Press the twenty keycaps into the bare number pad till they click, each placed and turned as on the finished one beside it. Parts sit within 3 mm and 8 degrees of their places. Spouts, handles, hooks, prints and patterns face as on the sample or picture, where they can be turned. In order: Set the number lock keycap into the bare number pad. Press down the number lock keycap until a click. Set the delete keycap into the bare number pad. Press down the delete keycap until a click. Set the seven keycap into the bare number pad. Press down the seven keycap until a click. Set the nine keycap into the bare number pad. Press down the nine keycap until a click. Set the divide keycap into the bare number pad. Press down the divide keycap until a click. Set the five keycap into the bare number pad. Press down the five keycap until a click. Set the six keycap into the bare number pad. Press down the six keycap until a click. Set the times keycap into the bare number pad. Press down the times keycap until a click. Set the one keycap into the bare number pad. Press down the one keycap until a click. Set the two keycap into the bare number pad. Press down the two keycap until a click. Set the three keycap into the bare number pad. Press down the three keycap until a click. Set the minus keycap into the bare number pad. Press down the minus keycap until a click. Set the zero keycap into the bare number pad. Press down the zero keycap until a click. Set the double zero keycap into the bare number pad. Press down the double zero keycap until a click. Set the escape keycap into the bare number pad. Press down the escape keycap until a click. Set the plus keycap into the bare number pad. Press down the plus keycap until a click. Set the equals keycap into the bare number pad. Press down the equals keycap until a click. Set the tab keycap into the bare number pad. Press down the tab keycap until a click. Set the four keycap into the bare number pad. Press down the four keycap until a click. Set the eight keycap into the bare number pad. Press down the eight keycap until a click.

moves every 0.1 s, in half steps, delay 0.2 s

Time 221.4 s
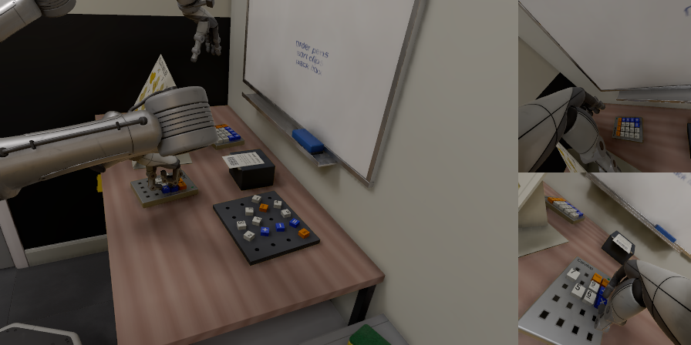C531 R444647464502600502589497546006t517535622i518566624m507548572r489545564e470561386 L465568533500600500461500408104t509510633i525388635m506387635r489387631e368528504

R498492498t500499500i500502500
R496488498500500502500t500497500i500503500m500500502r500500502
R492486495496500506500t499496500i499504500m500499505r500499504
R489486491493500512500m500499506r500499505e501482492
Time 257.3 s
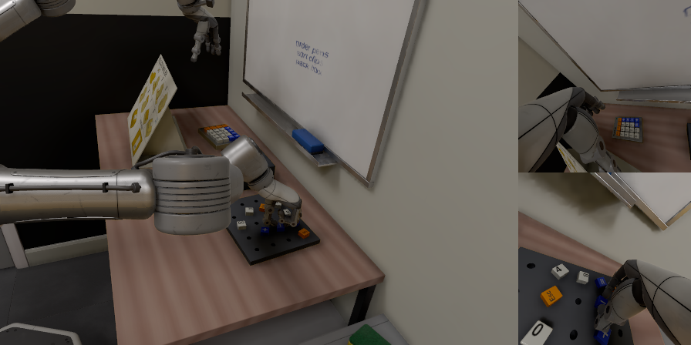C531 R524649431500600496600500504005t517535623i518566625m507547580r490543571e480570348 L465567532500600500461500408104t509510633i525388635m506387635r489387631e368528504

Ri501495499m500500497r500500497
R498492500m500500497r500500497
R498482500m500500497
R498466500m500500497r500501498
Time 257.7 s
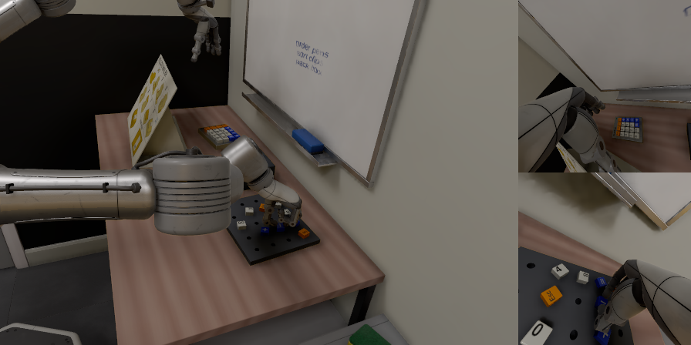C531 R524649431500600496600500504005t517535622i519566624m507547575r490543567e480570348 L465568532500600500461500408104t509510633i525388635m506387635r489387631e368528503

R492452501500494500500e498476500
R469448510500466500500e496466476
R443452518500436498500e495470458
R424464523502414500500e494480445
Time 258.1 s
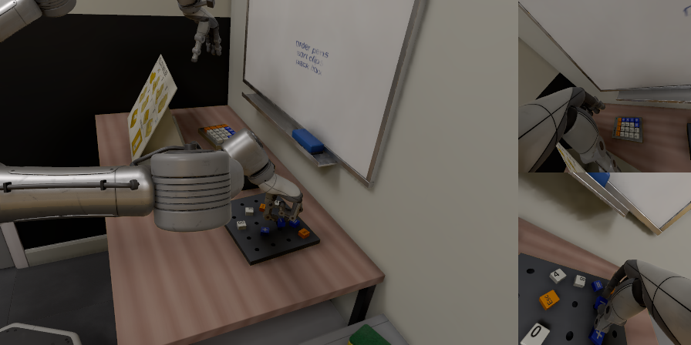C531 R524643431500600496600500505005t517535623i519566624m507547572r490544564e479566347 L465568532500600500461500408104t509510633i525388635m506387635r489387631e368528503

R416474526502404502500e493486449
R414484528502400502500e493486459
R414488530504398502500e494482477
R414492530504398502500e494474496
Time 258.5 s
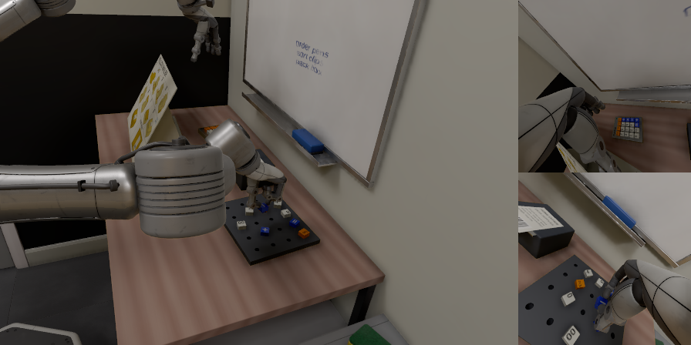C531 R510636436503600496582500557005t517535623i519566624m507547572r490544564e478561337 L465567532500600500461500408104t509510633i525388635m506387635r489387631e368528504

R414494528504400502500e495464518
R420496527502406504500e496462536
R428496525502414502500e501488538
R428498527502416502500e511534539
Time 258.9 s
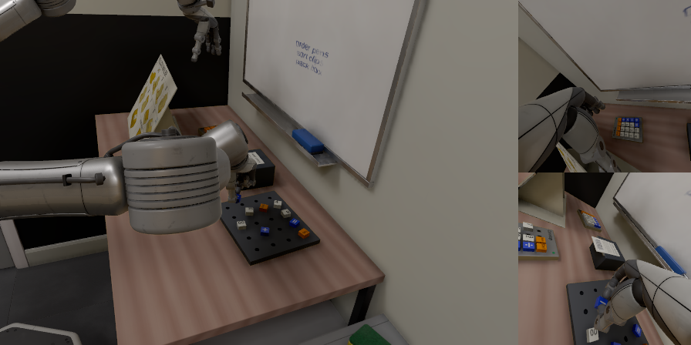C531 R493635442503600500523500597005t517535623i519566624m507547572r490544564e476555334 L465567532500600500461500408104t509510633i525388635m506387635r489387631e368528503

R420500529500408504500
R412502530500400506500
R410502532500396506500
R410504530498398504500e503556606
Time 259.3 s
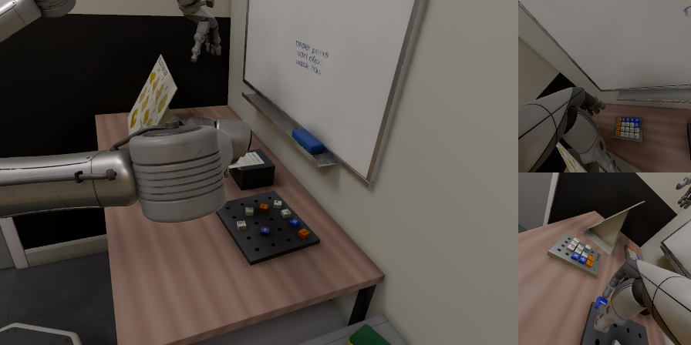C531 R478635447502600502461499592005t517535623i519566624m507547572r490544564e478558341 L465568532500600500461500408104t509510633i525388635m506387635r489387631e368528503

R412504530498398504500e492542618
R412506532498398504500e481538629
R412510532498398504500e471538634
R416514530496404502500e461530634
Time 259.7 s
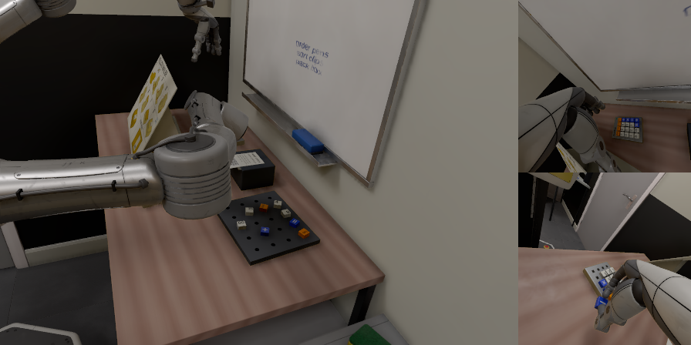C531 R460635454499600502409498542005t517535623i519566624m507547572r490544564e479569360 L465568532500600500461500408104t509510633i525388635m506387635r489387631e368528503

R424514527496414500500e455520623
R438516520498432500500
R461514511498456500500
R480512505498476500500
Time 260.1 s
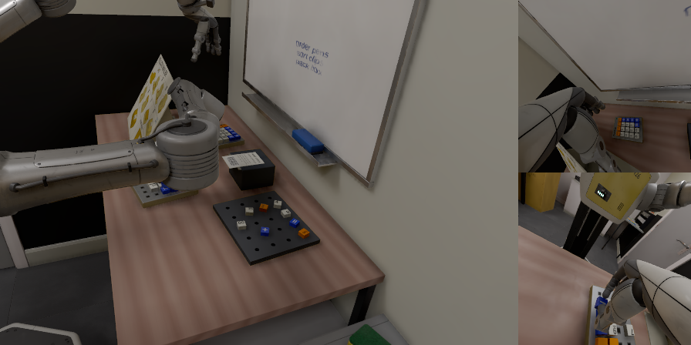C531 R443638460497600499403497475005t517535623i519566624m507547572r490544564e472574386 L465568533500600500461500408104t509510633i525388635m506387635r489387631e368528503

R492506499500490500500
R496500498
hold
hold
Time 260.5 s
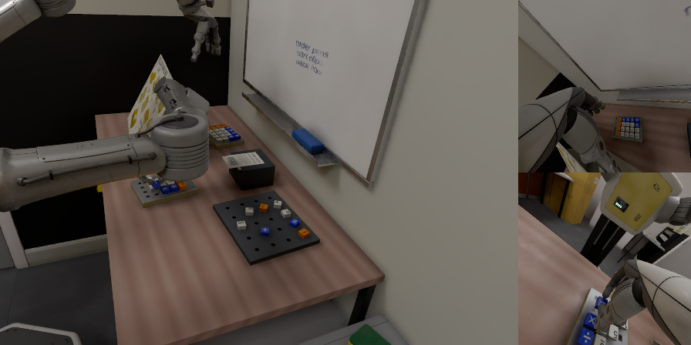C531 R438641462498600497411497454005t517535623i519566624m507547572r490544564e468576394 L465568533500600500461500408104t509510633i525388635m506387635r489387631e368528503

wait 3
R500500496
hold
hold
R500498498
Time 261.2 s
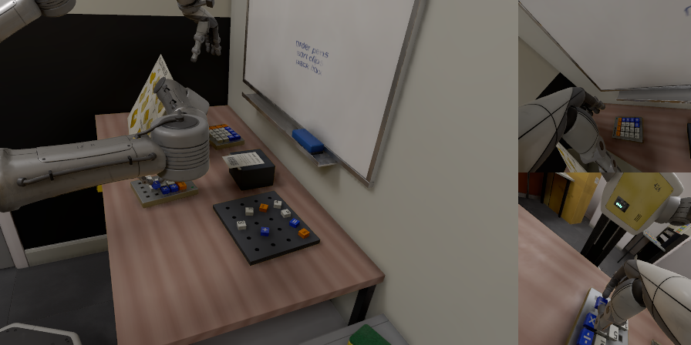C531 R438641461498600497411497454005t517535623i519566624m507547572r490544564e468576394 L465568533500600500461500408104t509510633i525388635m506387635r489387631e368528503

hold
R500500498
R498510498498502500500
R498522498496504498500
R498522498
R498514498
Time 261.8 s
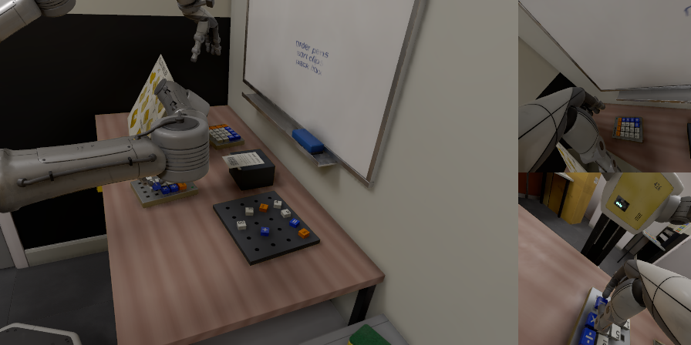C531 R438643461498600496411496455005t517535623i519566624m507547572r490544564e468577394 L465568533500600500461500408104t509510633i525388635m506387635r489387631e368528504

R498508498
R498508498
hold
hold
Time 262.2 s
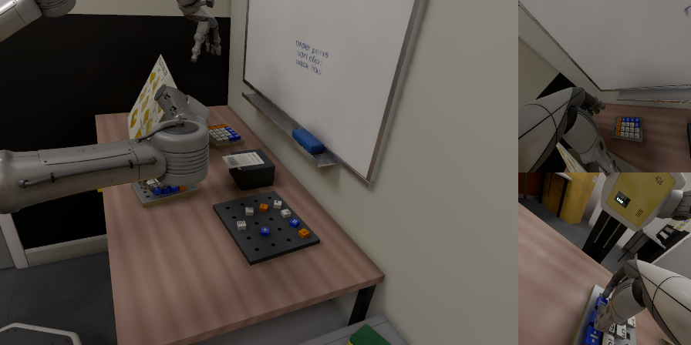C531 R438646461499600496410497456005t517535623i519566624m507547572r490544564e468579394 L465568533500600500461500408104t509510633i525388635m506387635r489387631e368528503

hold
R500500498t500502499i500497499
Rt500499500i500499500
Ri500501500
R498496498t500499500
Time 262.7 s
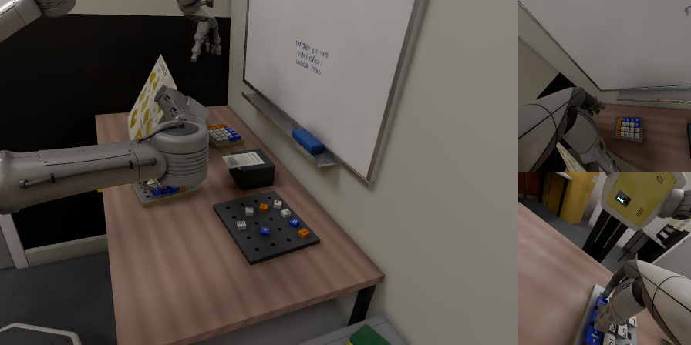C531 R438646461499600496410497456005t517535623i519566624m507547572r490544564e468580394 L465568533500600500461500408104t509510633i525388635m506387635r489387631e368528503

R498492498t500498500i500502500
R500488498t499496500i499504500m500500503r500499503
R504486502504500494500i499505500m500500506r500499505
R507486509511500489500m500500506r500499505e502480498
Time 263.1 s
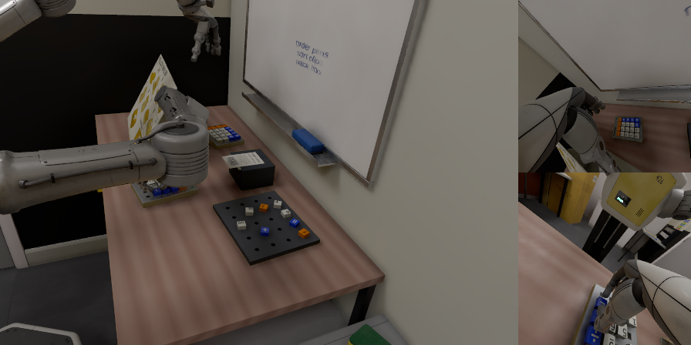C531 R438646461499600496410497456007t517534623i519567624m507547572r490544564e468580394 L465568533500600500461500408104t509510633i525388635m506387635r489387631e368528503

R511492511513500483500m500500505r500500503
R513500511513500483500i500500499r500500502
R508512507509500489500
R502518500
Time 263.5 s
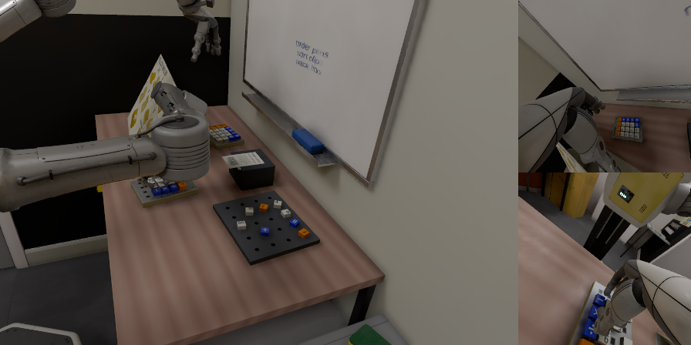C531 R440644463506600502410506456013t516531623i518572624m507547578r490543570e468576393 L465568533500600500461500408104t509510633i525388635m506387635r489387631e368528503

R498526498
R498528498
R500524498i499504503
Ri499505505
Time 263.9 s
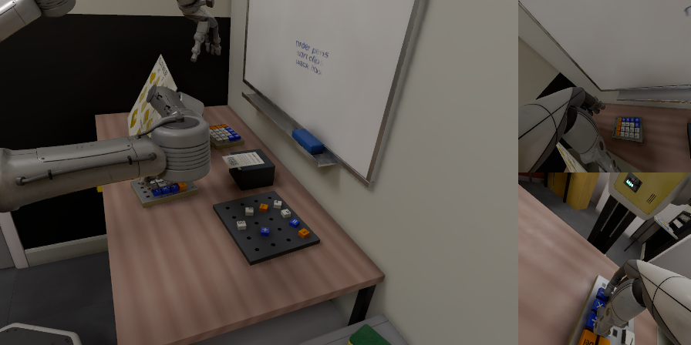C531 R441647464511599505411512456011t516530623i518568621m507547580r490543571e468577393 L465567533500600500461500408104t509510633i525388635m506387635r489387631e368528503

Ri498506505
Ri498507506
R502518498t500501500i498508507
R504500498i498509507
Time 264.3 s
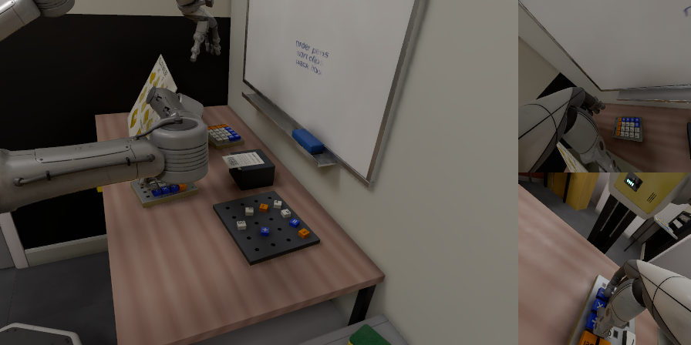C531 R441647464510599505411512456011t516530622i519567620m507547580r490543571e468578393 L465567532500600500461500408104t509510633i525388635m506387635r489387631e368528503

R512480497500508500500i498510507e505484490 Le504504498
R537470489502534502500i498510506e518480465
R564466478502560502500e530484438
R588472470502580504500i501497498e536490416
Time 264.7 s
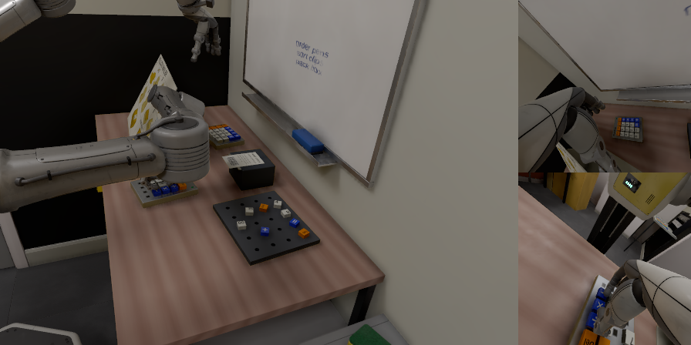C531 R442646464510599505410511458013t516530622i517572625m507547580r490543571e469576392 L465568533500600500461500408104t509510633i525388635m506387635r489387631e368528503

R600480469504590506500i501494496e533488404
R604488469504594506500
R604492469504594504500
R604492469506596502500e516484407
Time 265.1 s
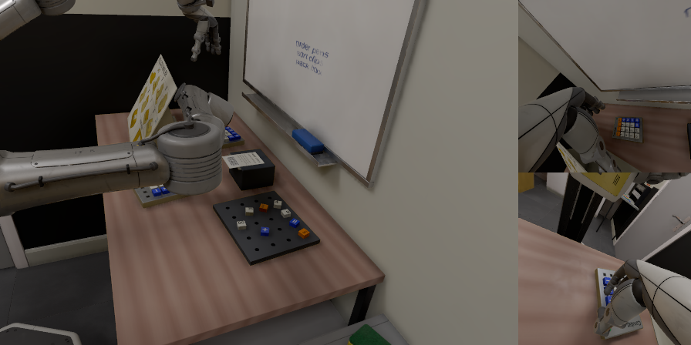C531 R459640459509600500401509510013t516531622i517574625m507547580r490543571e475572376 L465567533500600500461500408104t509510633i525388635m506387635r489387631e367527504

R605496467506596502500e510482412
R602498469508594501500e505482422
R600502469508592501500e501478432
R592506472506584498500
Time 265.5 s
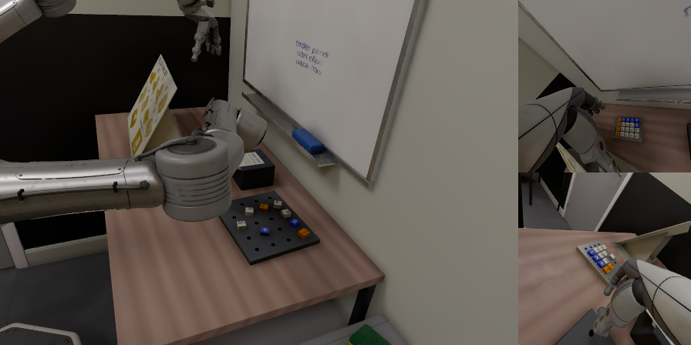C531 R481639453505600498430505571013t516531622i518572624m507547580r490543571e479569355 L465567532500600500461500408104t509510633i525388635m506387635r489387631e368528503

R578508477506572498500
R551512486504552498500
R529510492502530496500
R512506497500514496500
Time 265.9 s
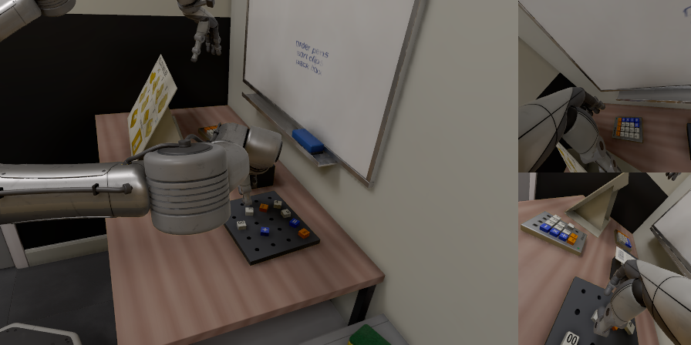C531 R501641447503600500484501599013t516531622i518572624m507547580r490543571e479564343 L465567532500600500461500408104t509510633i525388635m506387635r489387631e368528504

R502502498
hold
hold
hold
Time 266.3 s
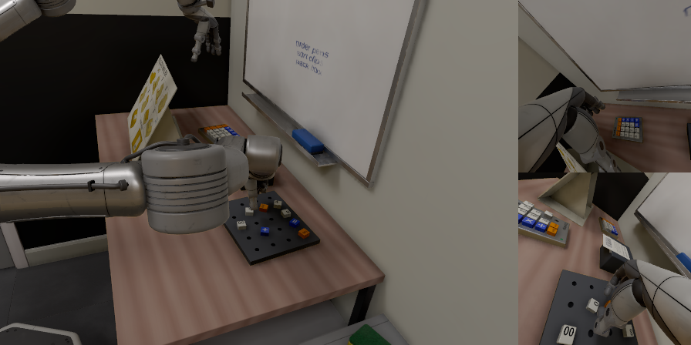C531 R506642446504600500499500600013t516531622i518572624m507547580r490543571e479563342 L465568532500600500461500408104t509510633i525388635m506387635r489387631e368528504

hold
R496498502
hold
R496498502
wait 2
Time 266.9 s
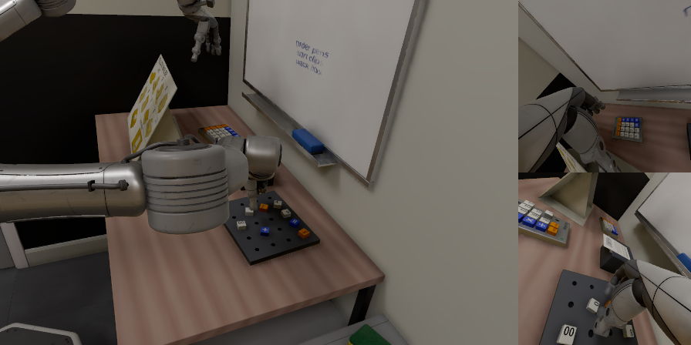C531 R505642446504600500498500600013t516531622i518572624m507547580r490543571e479563342 L465568532500600500461500408104t509510633i525388635m506387635r489387631e368528504

hold
R492518499500502500500
R490538501500504500500t500501500i500498500e503516516
R492536501t501504500i501495500
R496520500i501495500
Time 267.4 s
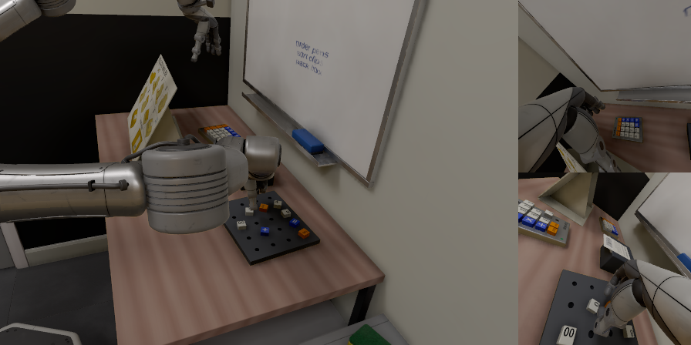C531 R505644447504600500499500600013t516531622i518572624m507547580r490543571e479563342 L465567532500600500461500408104t509510633i525388635m506387635r489387631e368528504

Rt501504500i501495500
Rt501504500i501495500
Rt500501500i500498499
Rt500503499i500496498m500500498r500501498
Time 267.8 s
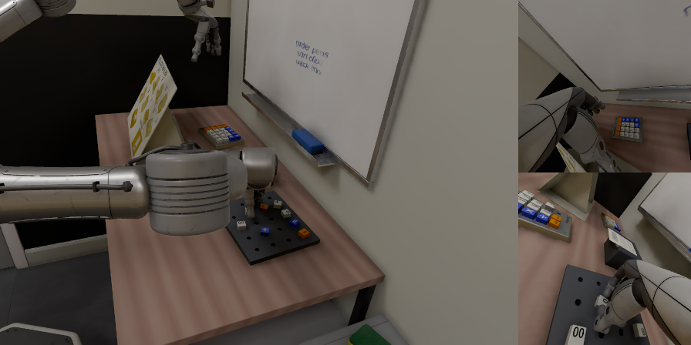C531 R504649447504600500500500600006t517534622i519567624m507547580r490543571e479565344 L465568532500600500461500408104t509510633i525388635m506387635r489387631e368528503

Rm500500496r500500497
Rt500505499i500496499r500500497
Rm500500497r500500497
R498492500m500500497r500500497
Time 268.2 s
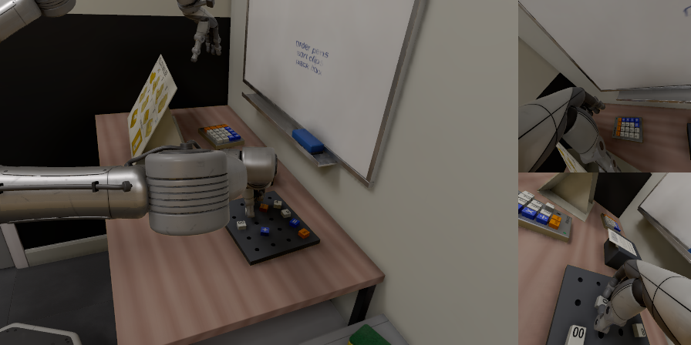C531 R504649447504600500500500600005t517535622i518566624m507547578r490544569e479565344 L465568532500600500461500408104t509510633i525388635m506387635r489387631e368528503

R498484500m500500497r500501497
R498468500
R492454501
R463446511500496500500m500501499
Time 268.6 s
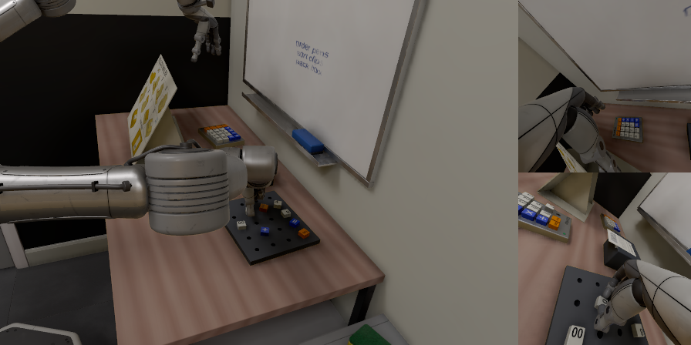C531 R504648447504600500500500600005t517535622i518566624m507547574r490544565e479565343 L465568532500600500461500408104t509510633i525388635m506387635r489387631e368528503

R430448523502490500500e495470510
R406458532502484502500e497476518
R389474536500480502500e498484526
R381486540500480502500e500492536
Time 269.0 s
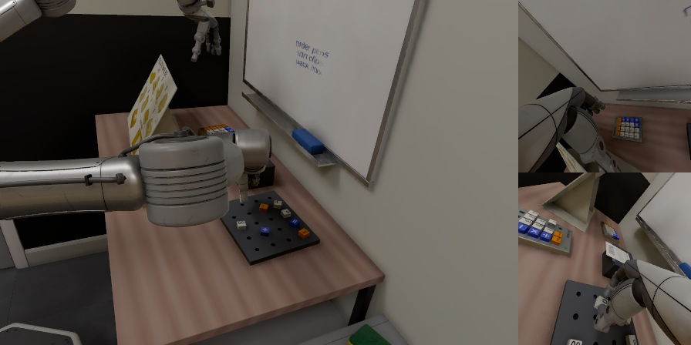C531 R498638449504600501497499600005t517535622i518566624m507548572r490545564e478559342 L465567532500600500461500408104t509510633i525388635m506387635r489387631e368528503

R381492540500480504500e499496540
R381496538502480504500e499500546
R381498538502480504500
R381502538502480504500
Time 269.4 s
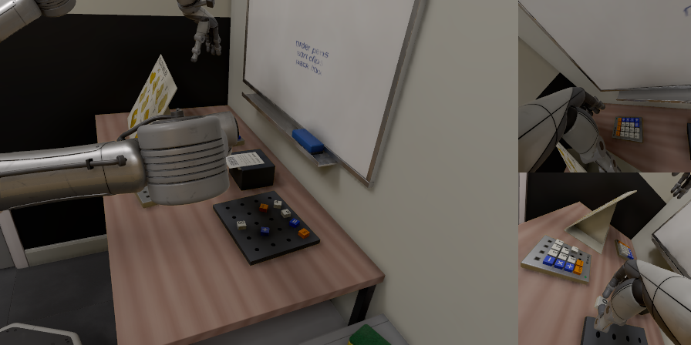C531 R474634457503600501483499599005t517535622i518566624m507548572r490545564e478556348 L465568533500600500461500408104t509510633i525388635m506387635r489387631e368528503

R381506540502480504500
R381510538500480504500
R383512538500480504500e491518574
R395516535502482502500e489520569
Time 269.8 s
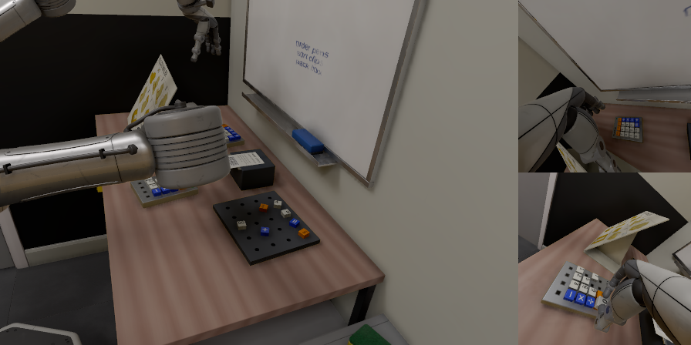C531 R449635465500600502469498595005t517535622i518566624m507548572r490545564e477557359 L465568532500600500461500408104t509510633i525388635m506387635r489387631e368528503

R412518528502486502500
R439518518502490502500
R463514509502494502500
R484508503
